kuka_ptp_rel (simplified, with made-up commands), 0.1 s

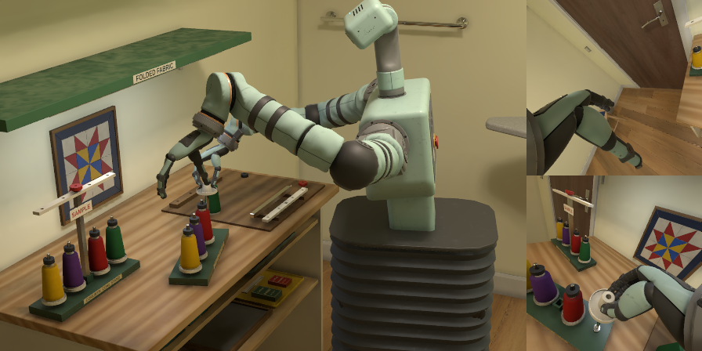R joints 57 47 -44 105 73 -72 86, 542 -67 172, -7 48 -87, 99 10 -2, 17, tips 13 26 105, 18 56 106, 4 54 105. L joints -9 103 42 104 114 -115 97, 409 522 394, 0 0 -100, -71 -71 0, 81, tips 13 10 103, 18 -89 104, 3 -90 105. Torso joints 244. Base. Camera -64 1917 948, 21 -92 -34, -98 -21 -3

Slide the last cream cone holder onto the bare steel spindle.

R: GRIP(1.6)
